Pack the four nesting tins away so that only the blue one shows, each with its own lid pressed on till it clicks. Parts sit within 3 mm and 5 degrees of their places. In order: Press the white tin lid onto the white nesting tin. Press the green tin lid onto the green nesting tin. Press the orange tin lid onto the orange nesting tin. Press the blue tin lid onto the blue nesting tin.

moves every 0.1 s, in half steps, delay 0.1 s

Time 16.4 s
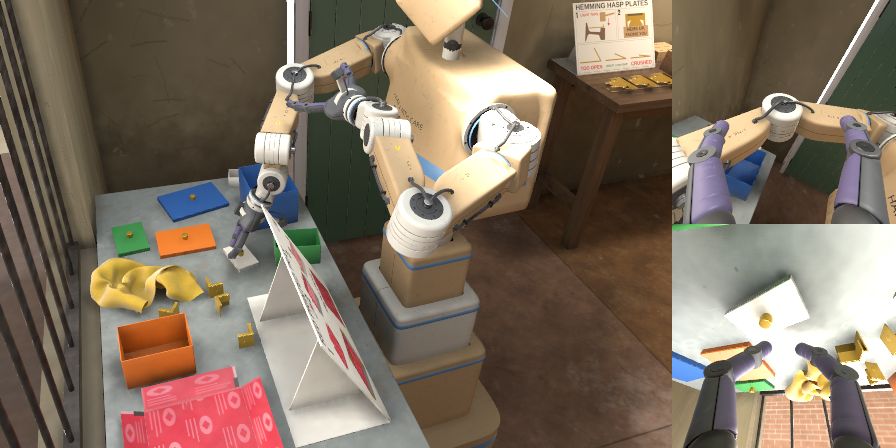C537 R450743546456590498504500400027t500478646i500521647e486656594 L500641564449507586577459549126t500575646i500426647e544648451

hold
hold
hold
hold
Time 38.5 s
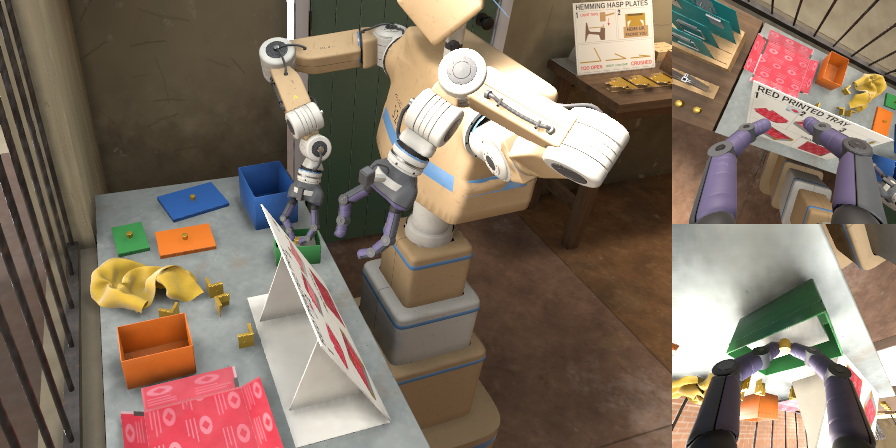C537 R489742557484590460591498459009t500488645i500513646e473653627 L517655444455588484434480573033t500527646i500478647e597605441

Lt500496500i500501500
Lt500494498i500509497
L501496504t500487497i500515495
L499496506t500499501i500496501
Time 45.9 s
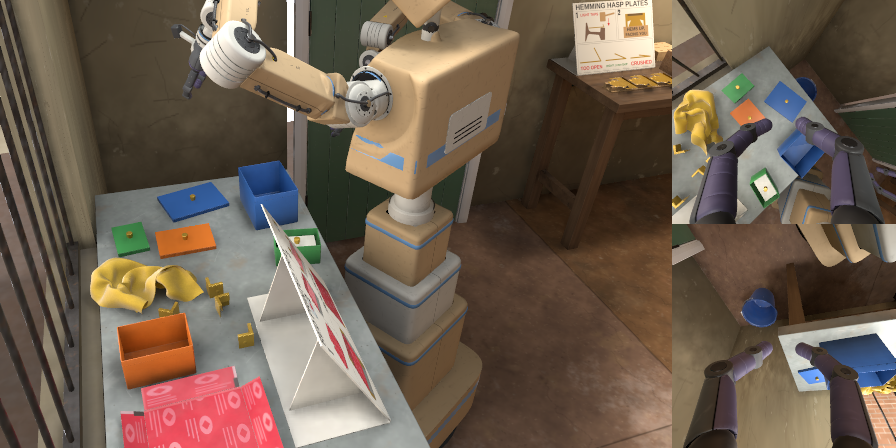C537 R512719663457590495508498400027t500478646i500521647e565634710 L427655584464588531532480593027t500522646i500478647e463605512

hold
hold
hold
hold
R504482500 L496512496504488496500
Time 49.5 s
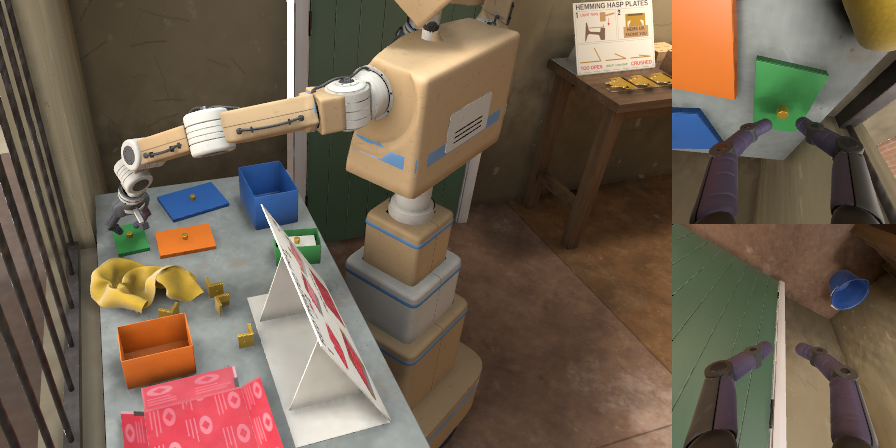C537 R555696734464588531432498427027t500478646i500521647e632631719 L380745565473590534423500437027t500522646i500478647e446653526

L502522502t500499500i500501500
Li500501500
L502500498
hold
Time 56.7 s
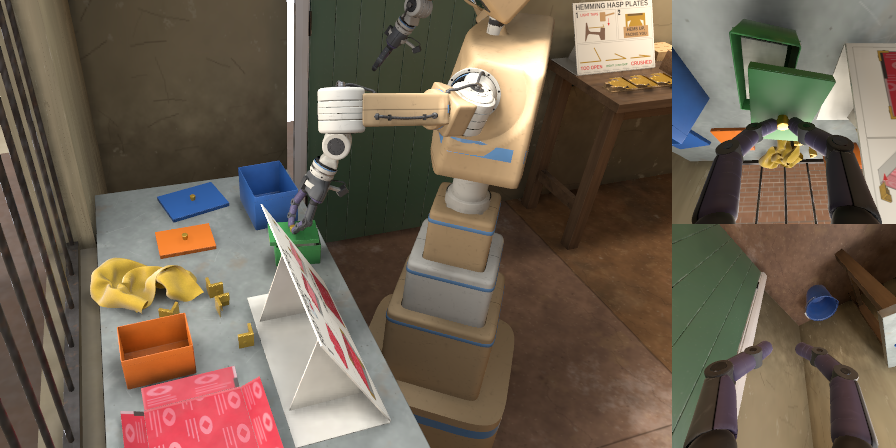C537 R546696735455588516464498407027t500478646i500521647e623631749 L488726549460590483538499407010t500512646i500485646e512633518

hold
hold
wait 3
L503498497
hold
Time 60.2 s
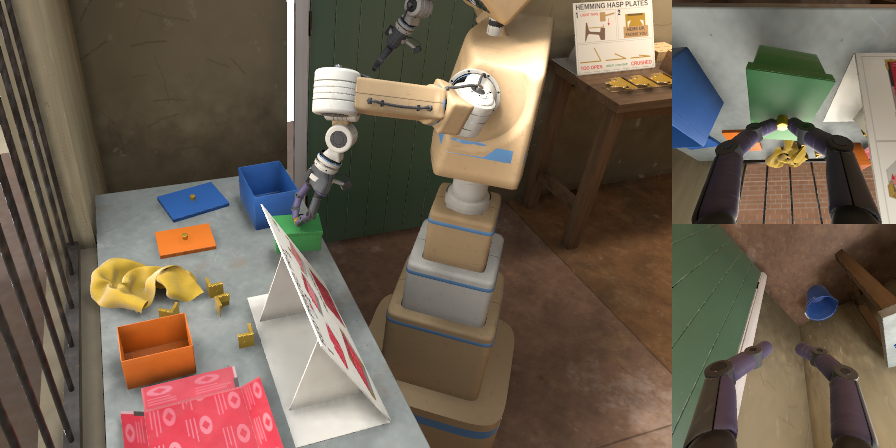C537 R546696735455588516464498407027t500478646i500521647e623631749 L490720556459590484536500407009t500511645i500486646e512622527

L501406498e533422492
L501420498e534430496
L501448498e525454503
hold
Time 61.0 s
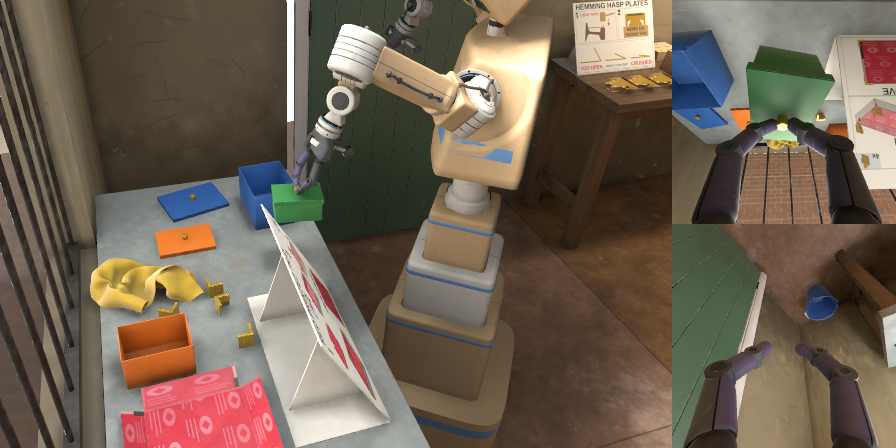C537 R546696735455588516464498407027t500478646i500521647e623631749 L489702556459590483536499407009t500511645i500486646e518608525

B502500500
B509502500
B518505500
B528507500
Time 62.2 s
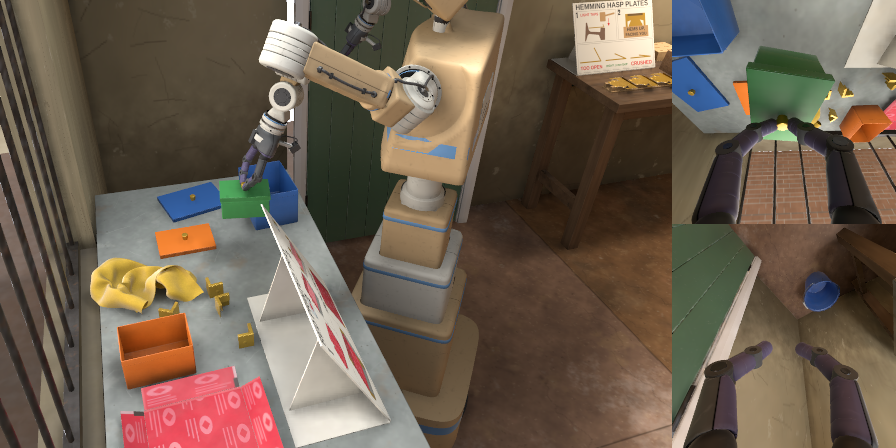C537 R512696737455588516464498407027t500478646i500521647e590631752 L455702558459590483536499407009t500511645i500486646e485608528

hold
hold
hold
hold
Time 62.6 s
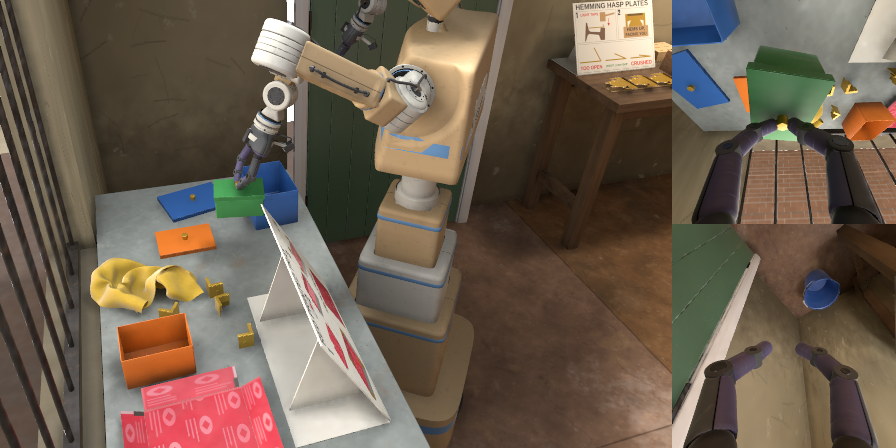C537 R511696737455588516464498407027t500478646i500521647e588631752 L455702558459589483536499407009t500511645i500486646e483608528

hold
hold
hold
hold
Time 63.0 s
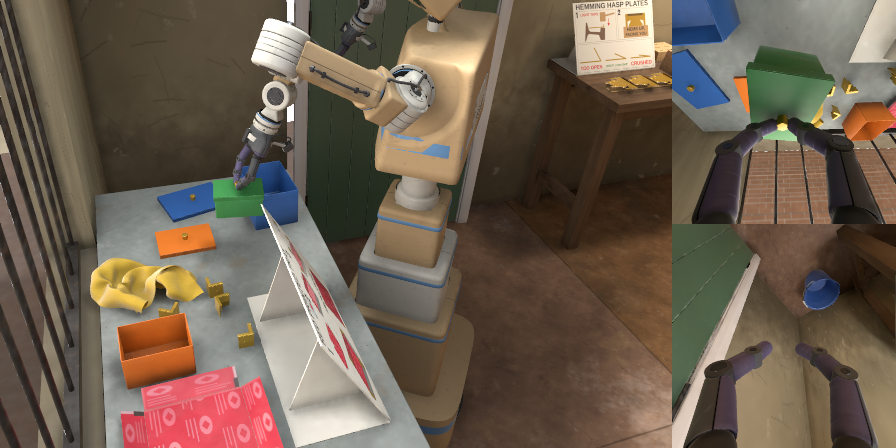C537 R511696737455588516464498407027t500478646i500521647e588631752 L454702558459590483536499407009t500511645i500486646e483608528

hold
hold
L497494481
L488492459500498500500
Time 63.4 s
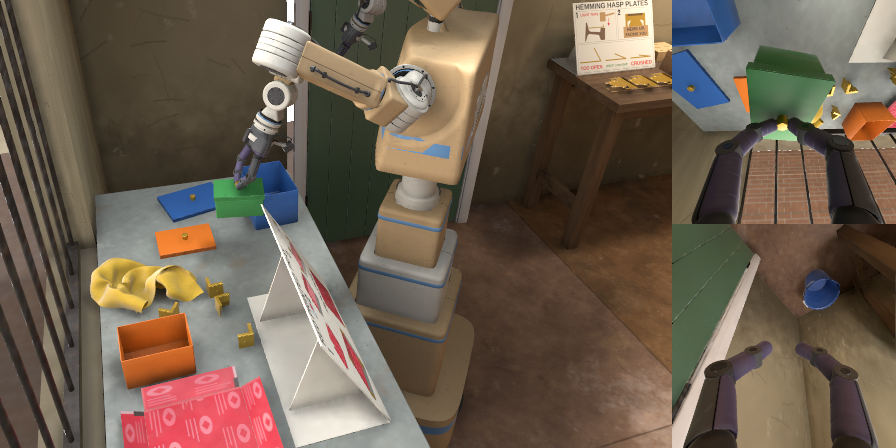C537 R511696738455588516464498407027t500478646i500521647e588631752 L454702557459590483536499407009t500511645i500486646e483608527

L479486427500496500500
L471482405500494500500
L466478390500494500500
L465478387499494502500e551532408
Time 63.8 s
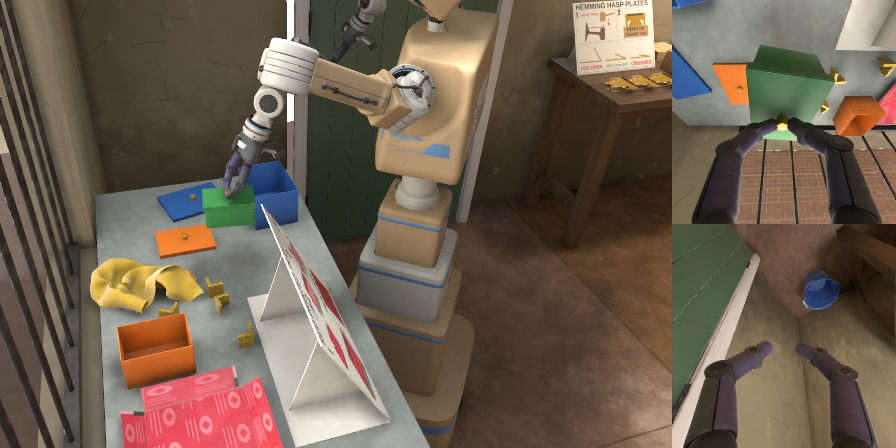C537 R511696737455588515464498407027t500478646i500521647e588631752 L449699543460590482539499408009t500511645i500486646e488611514

L464480389499494502500e552530422
L464480389497494501500
L464480389497494501500
L465484392499494502500
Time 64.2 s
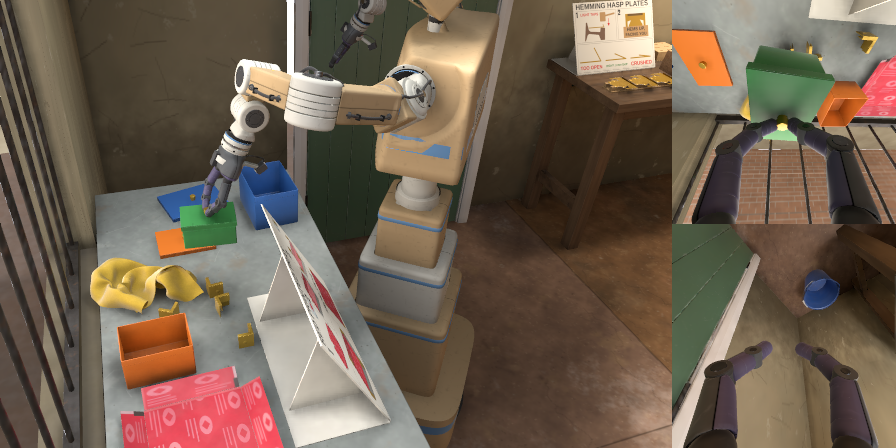C537 R511696737455588516464498407027t500478646i500521647e588631752 L440696517461590480543499410009t500511645i500486646e501621493

L466494390499494502500e527552463
L466506390497494501500e517552474
L464516389497492501500e508544484
L464520389497492503500e504534491
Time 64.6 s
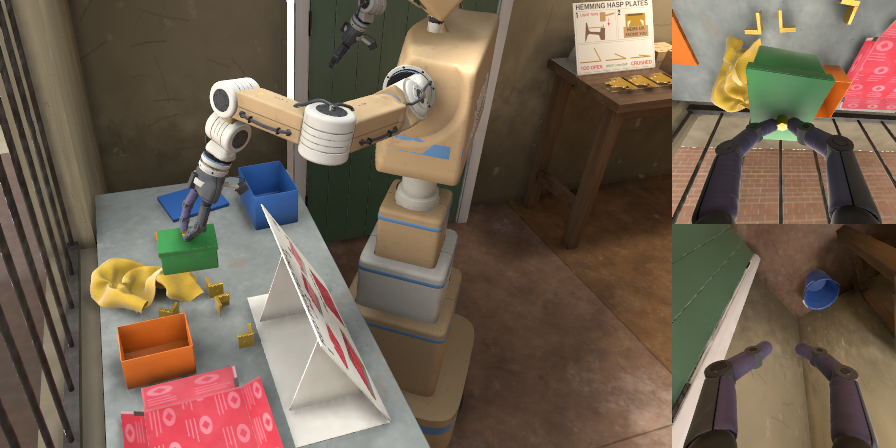C537 R511696737455588516464498407027t500478646i500521647e588631752 L433698495462590479547499412009t500511645i500486646e506631486

L464522389497494503500e500526496
L465522392497494503500e488518504
L464522394497494501500e475512514
L466520401497494503500
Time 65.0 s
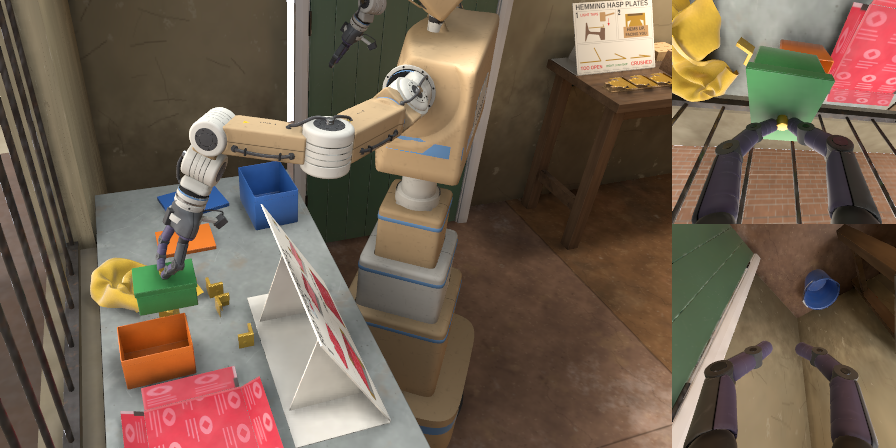C537 R511696737455588516464498407027t500478646i500521647e588631752 L426704472463590477550499414009t500511645i500486646e504635486

L468516412497494503500
L474510430
L482504459
L490498481
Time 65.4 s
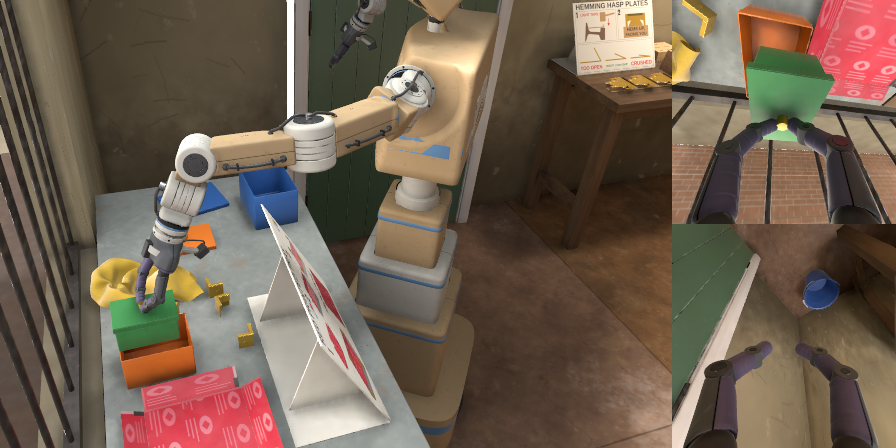C537 R511696737455588516464498407027t500478646i500521647e588631752 L421708457464590476553498415009t500511645i500486646e497636492

hold
hold
L501494503
hold
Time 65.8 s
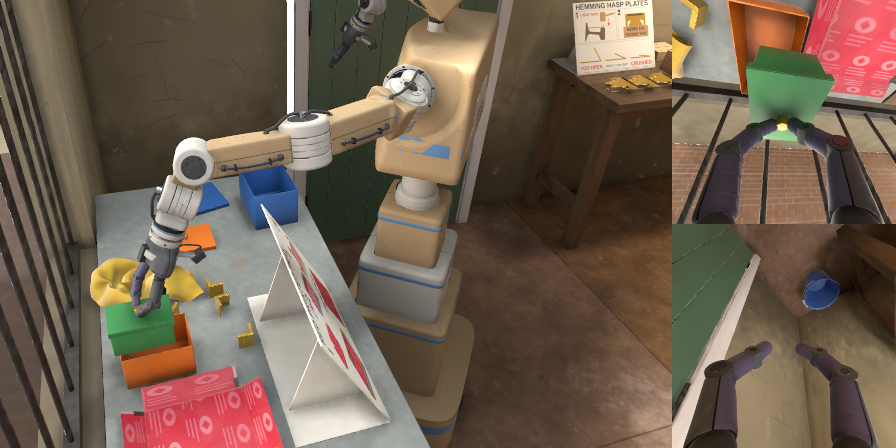C537 R511696737455588516464498407027t500478646i500521647e588631752 L420708456463590475553498415009t500511645i500486646e496636493

hold
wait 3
L502494505
L504494506
hold
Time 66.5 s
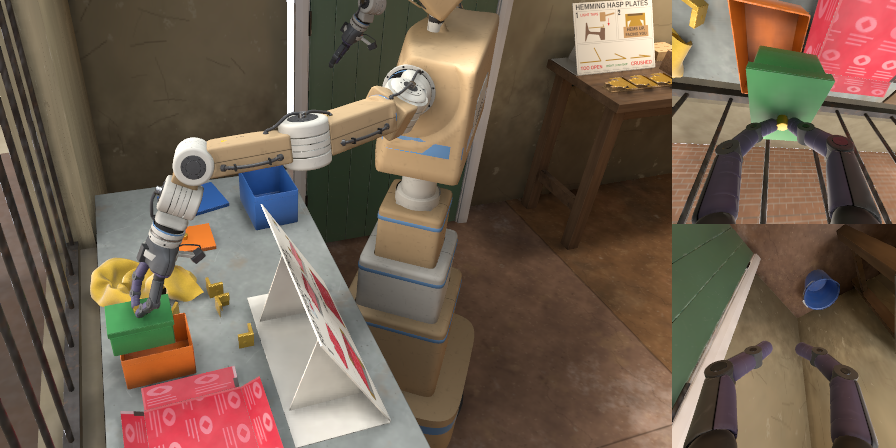C537 R511696737455588516464498407027t500478646i500521647e588631752 L420708456463590475553498415009t500511645i500486646e496636493

hold
hold
L512496524502500501500
L520500542
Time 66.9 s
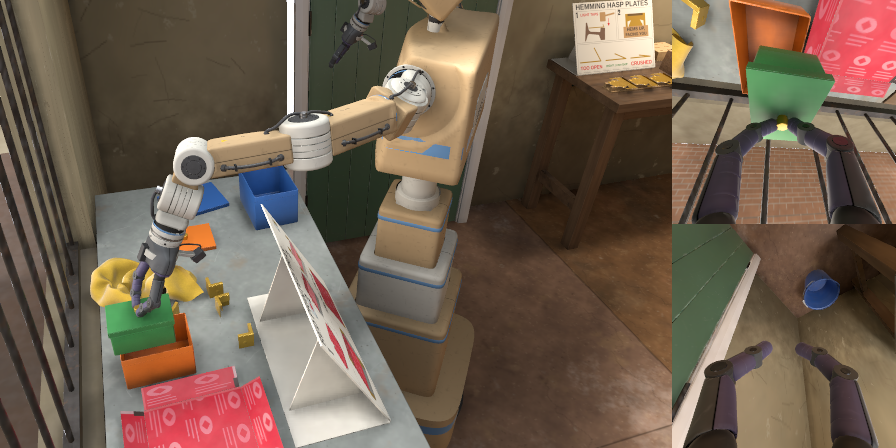C537 R511696737455588516464498407027t500478646i500521647e588631752 L420708458463590475553498415009t500511645i500486646e497636491

L519516540
L514538525502500501500
L508560512
L504572506
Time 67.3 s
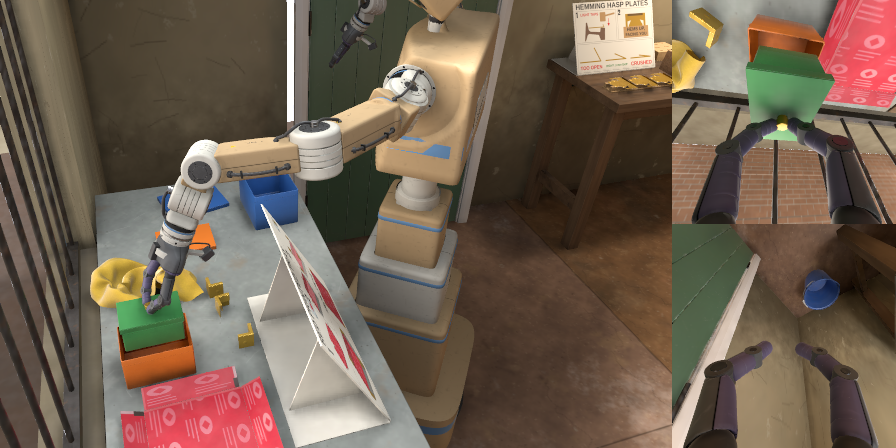C537 R511696737455588516464498407027t500478646i500521647e588631752 L423715464463590476553499415009t500511645i500486646e501639488

L504580501
L504578501
L504560500
L504538501
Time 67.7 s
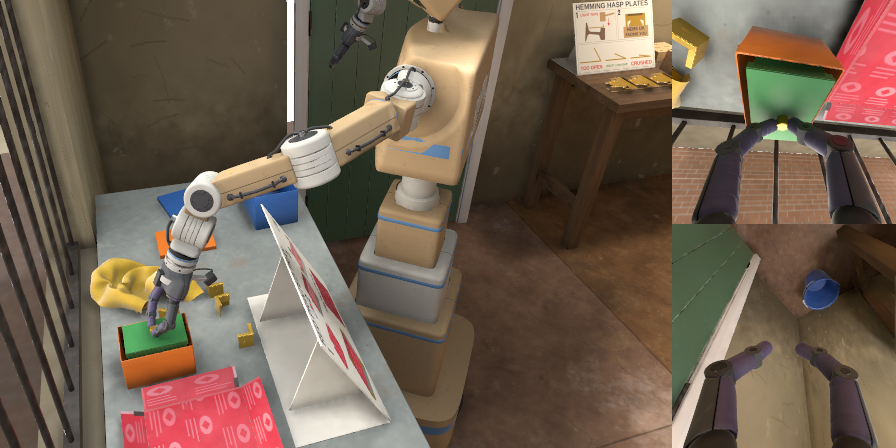C537 R511696737455588516464498407027t500478646i500521647e588631752 L423732464463590476553499415009t500511645i500486646e498645491

L504518501
L504512501
hold
hold
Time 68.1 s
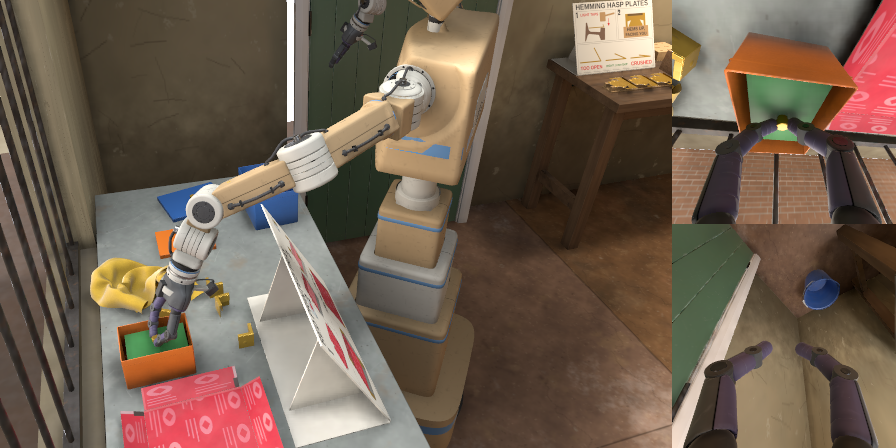C537 R511696737455588516464498407027t500478646i500521647e588631752 L423735464463590477553500415009t500511645i500486646e497647491

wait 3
L502488501
L501482498
L501488498
L502500501
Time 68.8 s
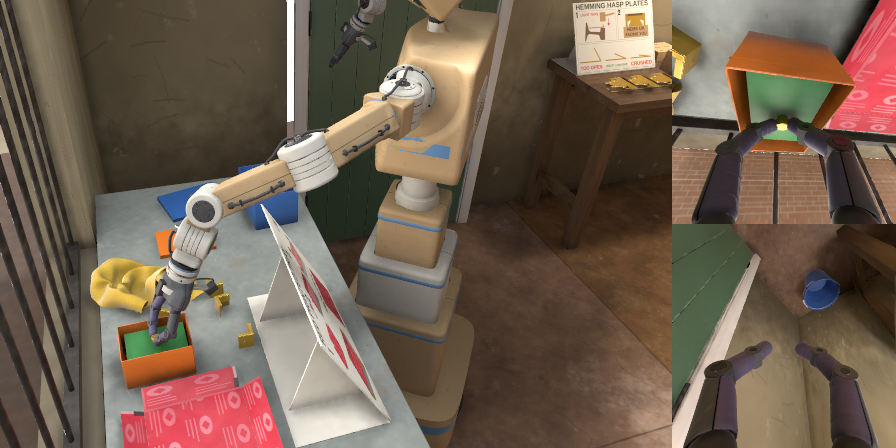C537 R511696737455588516464498407027t500478646i500521647e588631752 L423734463463590477553500415009t500511645i500486646e497646491

L502504501
L502502501
hold
hold
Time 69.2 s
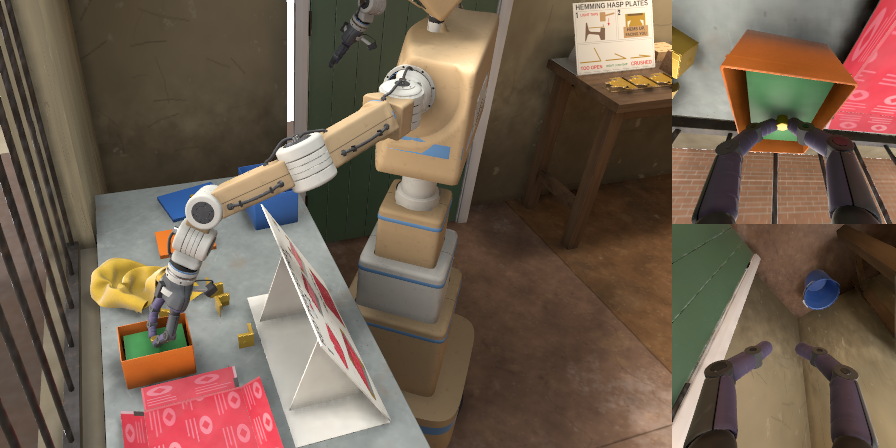C537 R511696737455588516464498407027t500478646i500521647e588631752 L422735463463590476553500415009t500511645i500486646e497647492

hold
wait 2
L505488504
L505482504
L503488503
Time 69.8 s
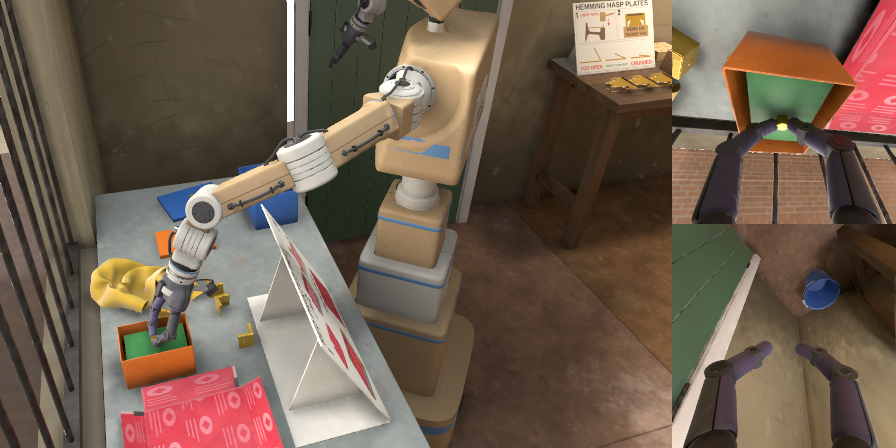C537 R511696737455588516464498407027t500478646i500521647e588631752 L423734463463590477553500415009t500511645i500486646e497646491

L502498501
L502504501
L504502501
L503500503
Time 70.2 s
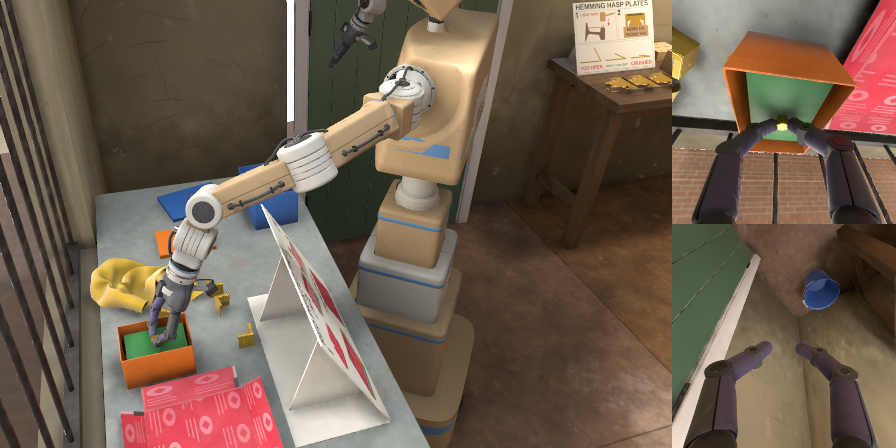C537 R511696737455588516464498407027t500478646i500521647e588631752 L423735463463590477553500415009t500511645i500486646e497647491

hold
L504496501
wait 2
L503488499
L503482499
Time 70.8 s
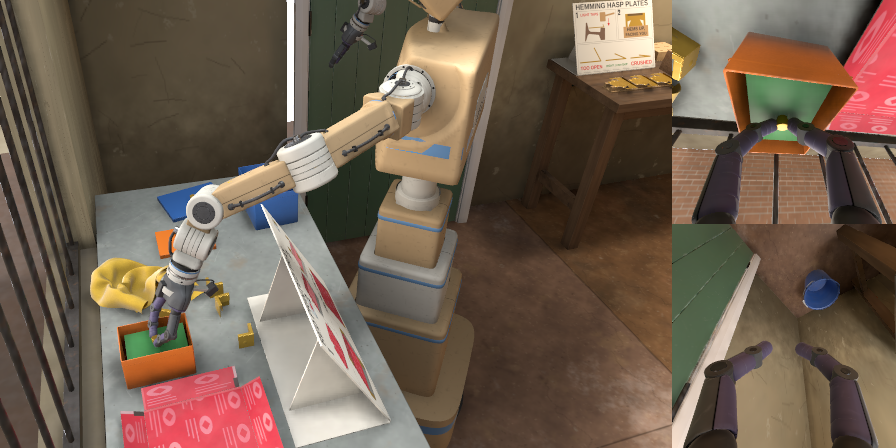C537 R511696737455588516464498407027t500478646i500521647e588631752 L423735463463590477553500415009t500511645i500486646e497647491

L502488501
L501498503
L502504501
L502502501
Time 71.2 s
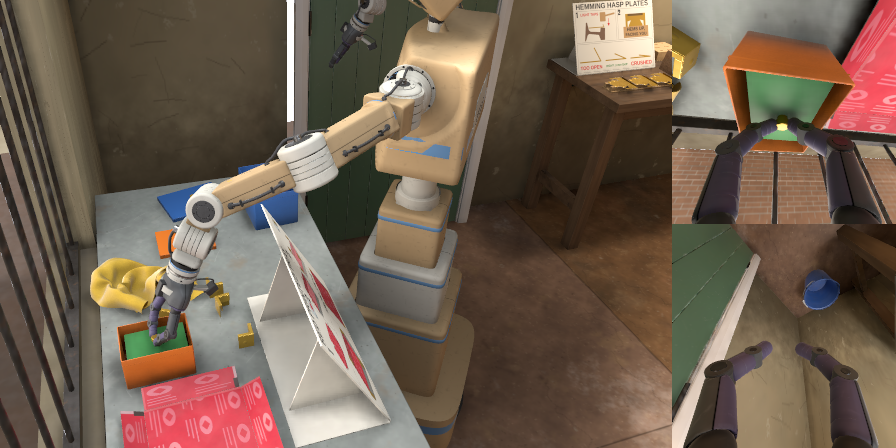C537 R511696737455588516464498407027t500478646i500521647e588631752 L423735463463590477553500415009t500511645i500486646e497647491

L504500501
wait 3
Lt500489496i500517493
Lt500501500i500501500
L504496501t500502500i500498500
L502496501t500503500i500497500
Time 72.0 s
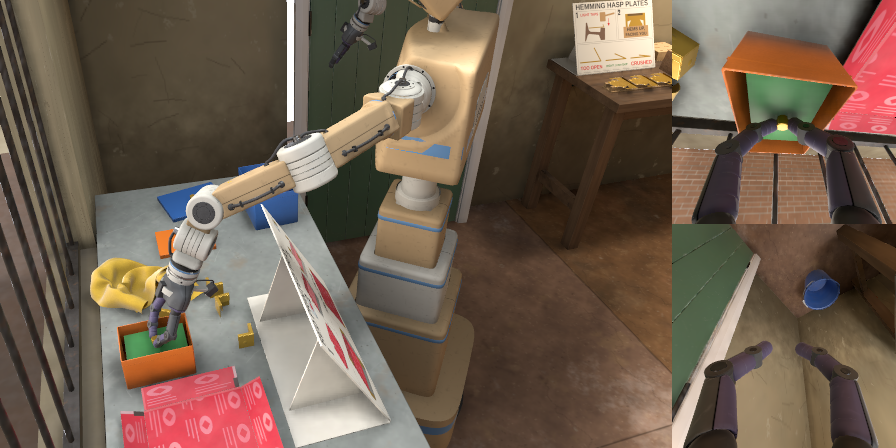C537 R511696737455588516464498407027t500478646i500521647e588631752 L423735463463590477553500415011t500513646i500485646e497647491

hold
hold
Li500501500
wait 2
L504480501
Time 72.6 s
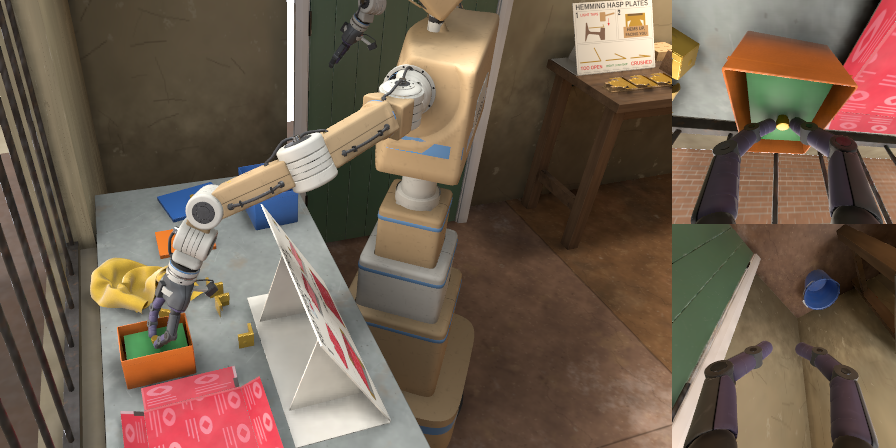C537 R511696737455588516464498407027t500478646i500521647e588631752 L423735463463590477553500415015t500515646i500483646e497647492

L503464503t500505500i500497500
L502446512t500506500i500496500
L502440529t500506500
L498452559i500497500
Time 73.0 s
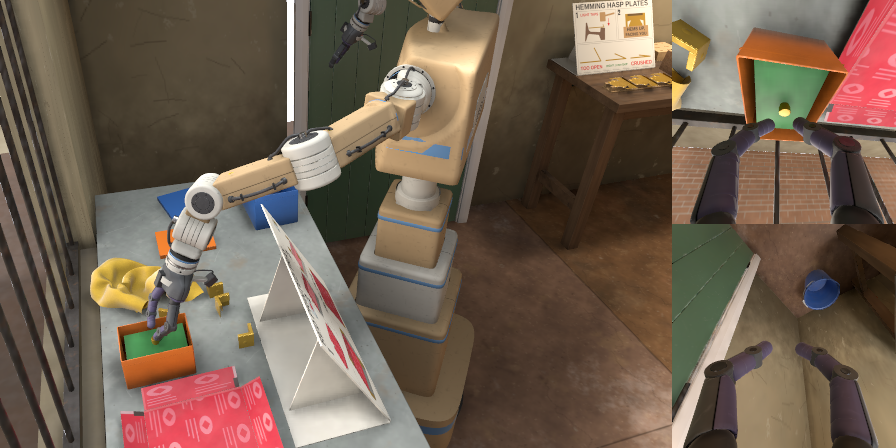C537 R511696737455588516464498407027t500478646i500521647e588631752 L423726466462590477553500415023t500520646i500480646e500643489

L496474587500498500500
L495490606
L496498614
L494504618500498500500
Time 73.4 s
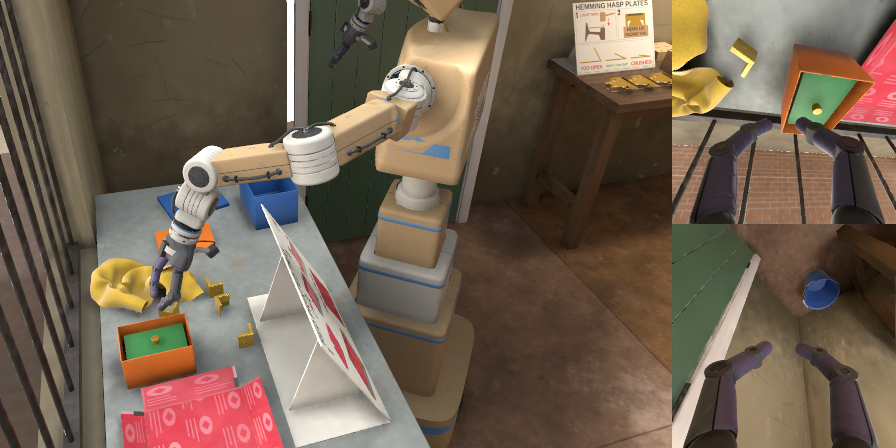C537 R511696737455588516464498407027t500478646i500521647e588631752 L421724486462589476553500415026t500522646i500479646e497642491

L495508616
L496512614501498498500
L495514616e444498562
L495514616503498499500
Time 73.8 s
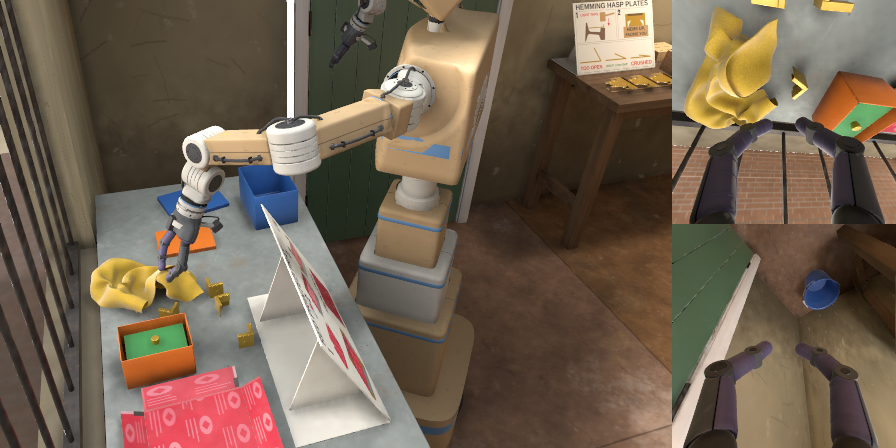C537 R511696737455588516464498407027t500478646i500521647e588631752 L420726509463590475555499416026t500522646i500479646e488642501

L495514616
L496514614
L496516614500498500500
L495514616
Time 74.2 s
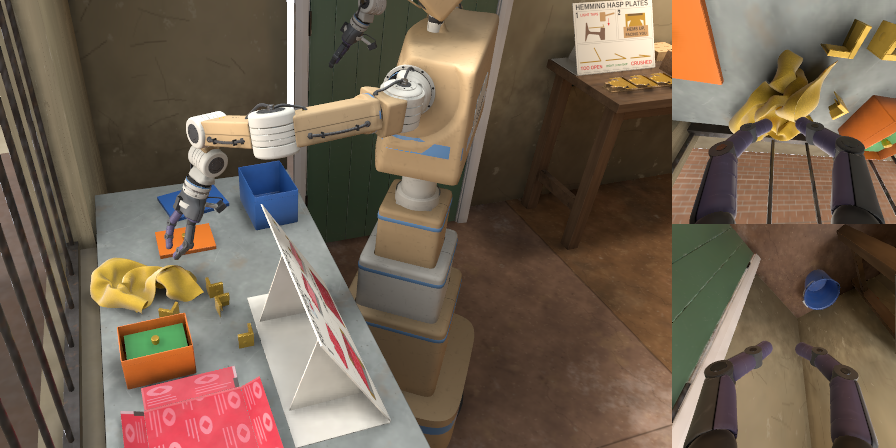C537 R511696737455588516464498407027t500478646i500521647e588631752 L418730533463590475556500417026t500522646i500479646e478644516

L496514614
L495514616502498501500e471512607
L496516608
L496522597
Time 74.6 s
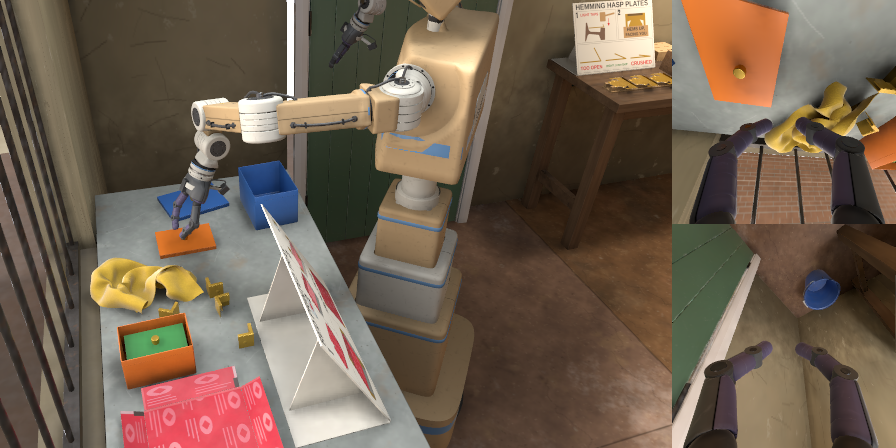C537 R511696737455588516464498407027t500478646i500521647e588630752 L417733557464590475557500418026t500522646i500479646e472646537

L499530575500500500500
L500534545
L502536516
R501496496 L502526501
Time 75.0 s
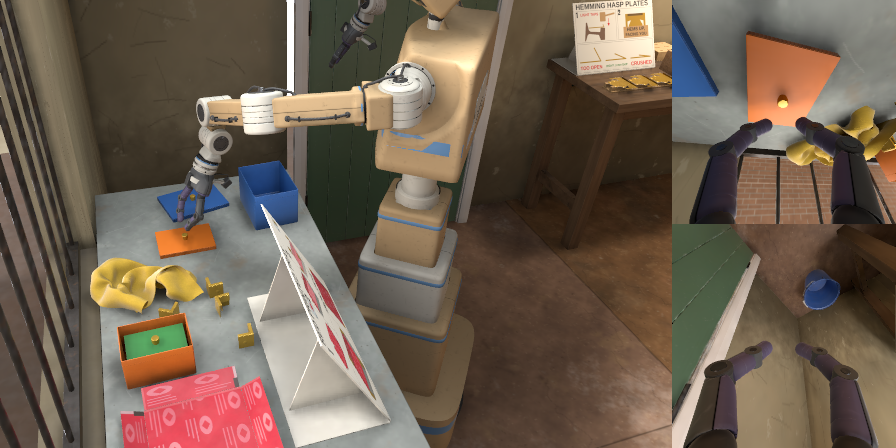C537 R511696738455588516464498407027t500478646i500521647e588631752 L416741567464590475557500418026t500522646i500479646e472652549

L501512496
hold
hold
hold
hold
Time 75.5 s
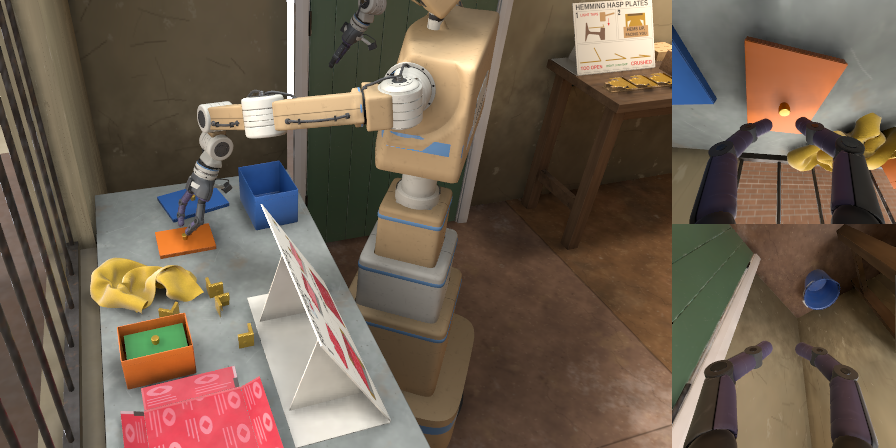C537 R511696738455588516464498407027t500478646i500521647e588631752 L416743567464590475557500418026t500522646i500479646e472653549

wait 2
L501498496
L502500494
L502500494
L502498494
hold
